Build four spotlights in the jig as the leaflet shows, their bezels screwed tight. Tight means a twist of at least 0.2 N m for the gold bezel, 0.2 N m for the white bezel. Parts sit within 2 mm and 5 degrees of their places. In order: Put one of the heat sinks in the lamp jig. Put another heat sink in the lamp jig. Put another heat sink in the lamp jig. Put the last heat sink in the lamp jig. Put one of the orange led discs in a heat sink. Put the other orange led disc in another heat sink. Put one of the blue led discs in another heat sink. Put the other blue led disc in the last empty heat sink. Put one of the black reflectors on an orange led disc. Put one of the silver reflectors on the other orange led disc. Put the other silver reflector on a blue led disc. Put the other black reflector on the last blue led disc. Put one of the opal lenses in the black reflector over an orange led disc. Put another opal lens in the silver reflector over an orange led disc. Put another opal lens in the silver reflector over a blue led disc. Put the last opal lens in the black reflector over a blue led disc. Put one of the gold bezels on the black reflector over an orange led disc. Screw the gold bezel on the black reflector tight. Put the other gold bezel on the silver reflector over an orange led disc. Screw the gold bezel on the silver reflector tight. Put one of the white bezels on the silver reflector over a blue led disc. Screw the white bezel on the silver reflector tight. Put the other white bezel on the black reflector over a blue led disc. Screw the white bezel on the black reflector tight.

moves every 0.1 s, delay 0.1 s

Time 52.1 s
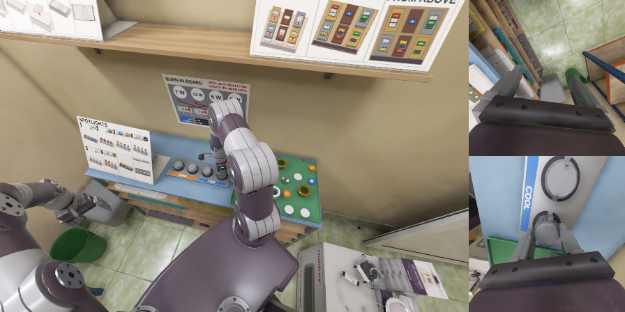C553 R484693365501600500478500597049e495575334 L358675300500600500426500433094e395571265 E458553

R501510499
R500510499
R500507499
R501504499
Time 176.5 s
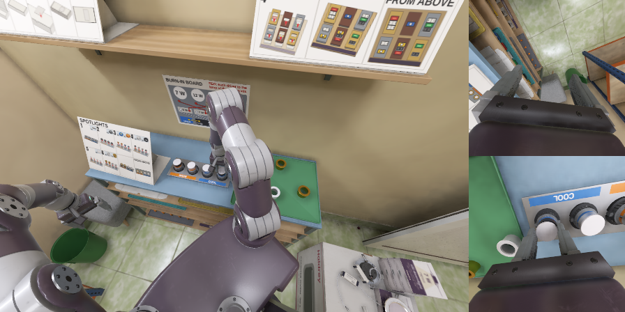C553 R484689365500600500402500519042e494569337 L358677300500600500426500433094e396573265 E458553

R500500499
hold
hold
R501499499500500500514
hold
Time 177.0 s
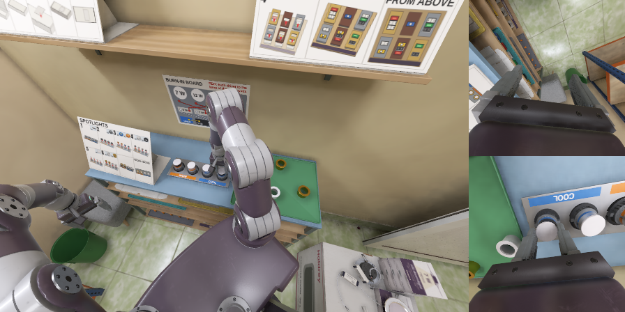C553 R484689365500600500402500519046e494569337 L358677300500600500426500433094e396573265 E458553

hold
R500499499
R500496499
R500492499
R503490500
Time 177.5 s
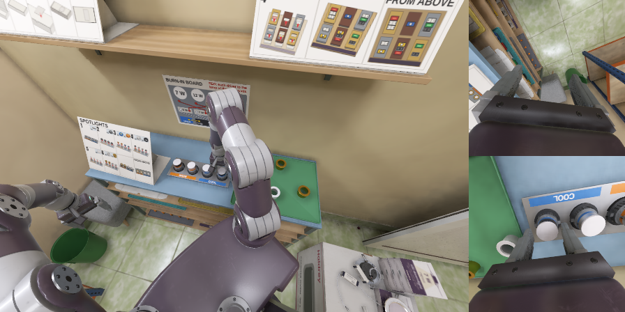C553 R484689365500600500402500519056e494569337 L358677300500600500426500433094e396573265 E458553

R509491501500498500500
R518493503500497500500
R528495505500495500500
R539496507500494500518
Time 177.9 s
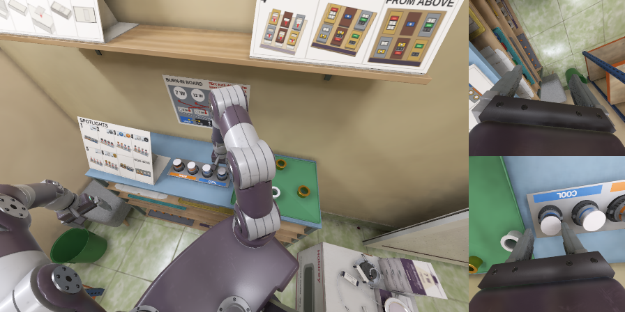C553 R488686366500600500401500516056e497566336 L358677300500600500426500433094e396573265 E458553

R548498509500494500500
R555499510500494500500
R560499511500494500500
R563500512500494499500
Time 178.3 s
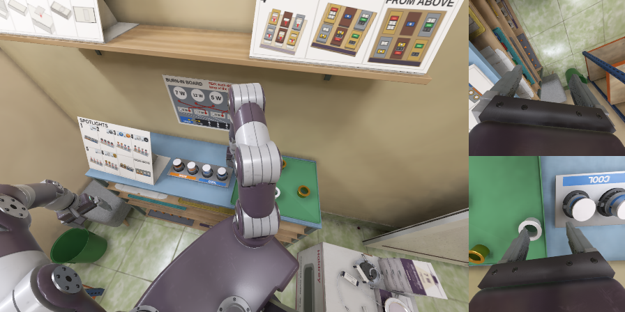C553 R509685370499600500400499506074e514566339 L358677300500600500426500433094e395573265 E458553

R564500512500494499500
R564500512501495499500
R563500512501495499500
R561500512500494499500
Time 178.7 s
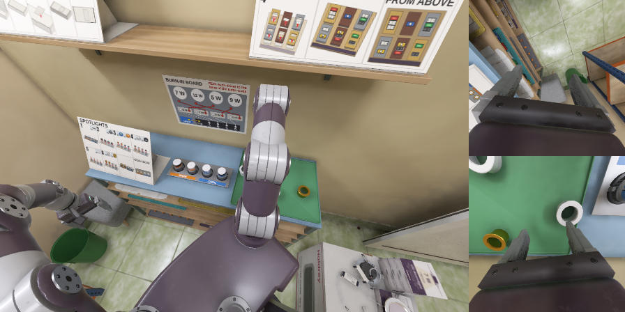C553 R536685375499600500400499499074e530569340 L358676300500600500426500433094e395573265 E458553

R558500511500494499500
R552500510501494498500
R544501508501494498500
R533503506501495499500
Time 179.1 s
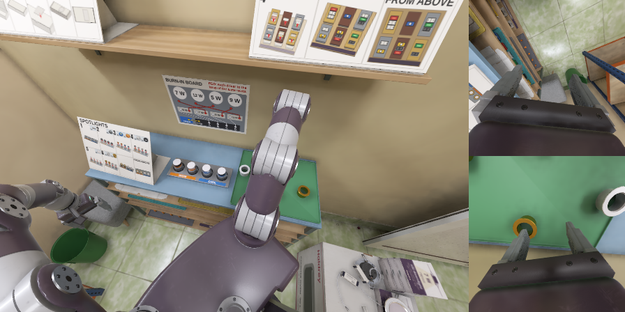C553 R556686379499600500400499491074e539573341 L358676300500600500426500433094e395573265 E458553

R523506504500495499500
R515507503
R508507501500498499500
R504507500
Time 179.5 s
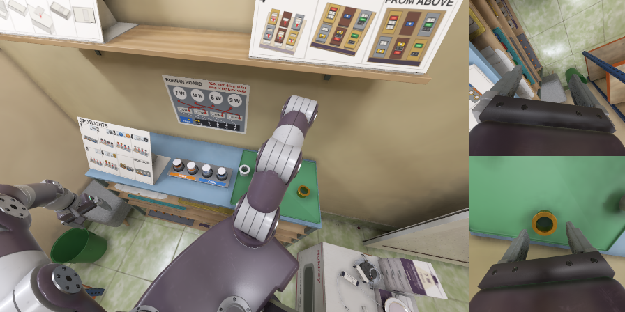C553 R567688381499600500401499484074e545578342 L358676300500600500426500433094e395573265 E458553

R501508499
R500507499
R500503499
R500501499
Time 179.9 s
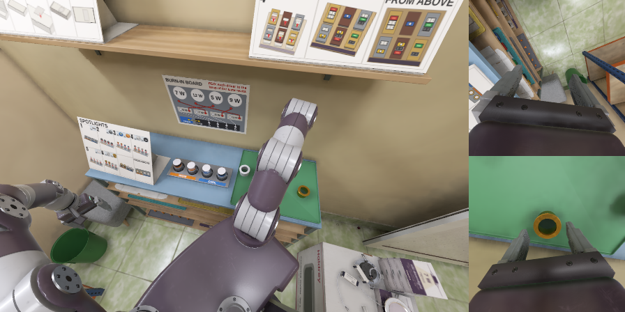C553 R568692382500600500401500483074e547581343 L358676300500600500426500433094e395573265 E458553

hold
hold
hold
R499504498
R499509497
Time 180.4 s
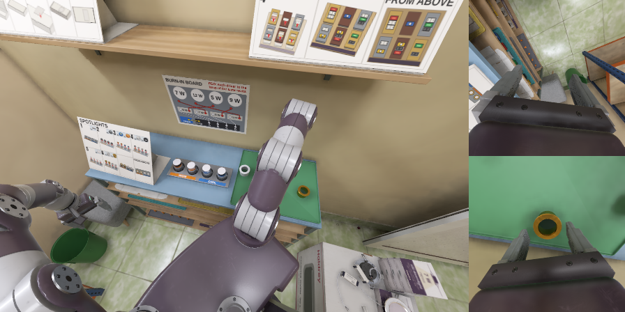C553 R568692382500600500401500483074e547582343 L358676300500600500426500433094e395573265 E458553

R499512497
R500512498501500500500
R500509499
R500505499501500500477
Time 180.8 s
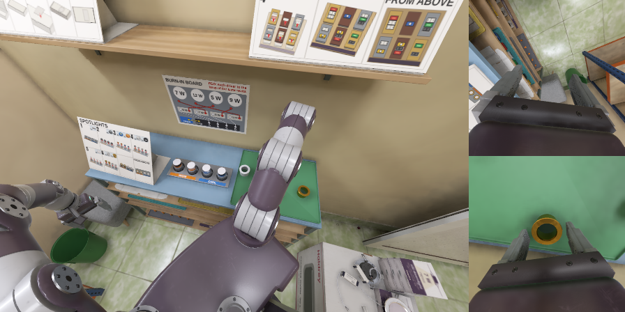C553 R568698381500600500401500483074e547585344 L358676300500600500426500433094e395573265 E458553

R500501499
hold
hold
R500498499
R500492499
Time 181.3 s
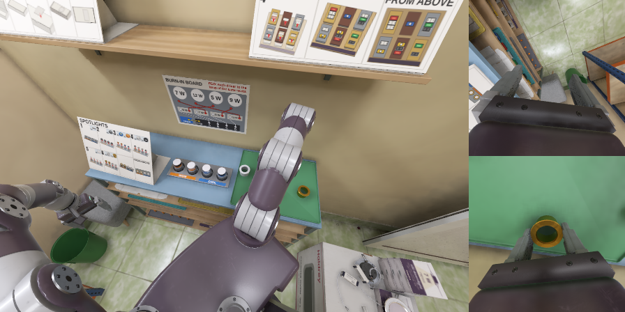C553 R568699381500600501401500483057e548586344 L358677300500600500426500433094e395573265 E458553

R499483499500499500500
R494471499500493500500
R487464498500486500500
R476464498500475500500
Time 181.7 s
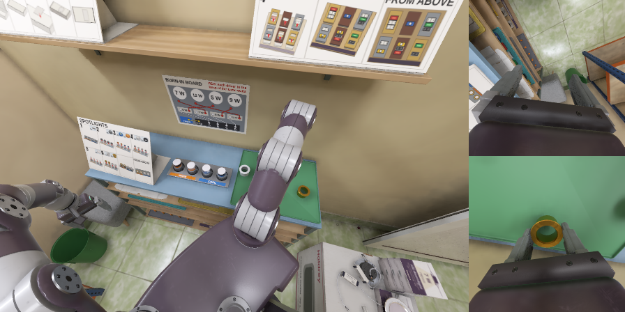C553 R566690381500600501403500477057e544577342 L358676300500600500426500433094e395573265 E458553

R465470498499467500500
R453479498499463500500
R444486498500462501500
R437492497500461501500
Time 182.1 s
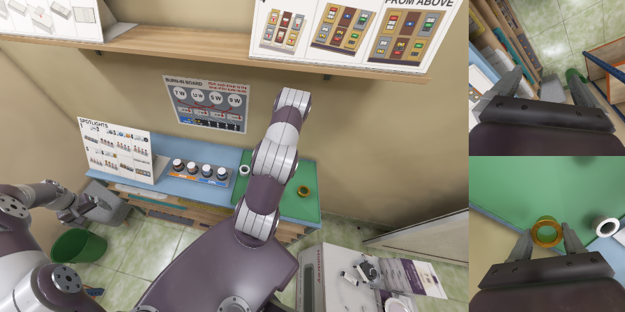C553 R550680381501600500424501435057e533568339 L358676300500600500426500433094e395573265 E458553

R434496497500461501500
R432497498500462501500
R431498497499462501500
R432497497500461501500
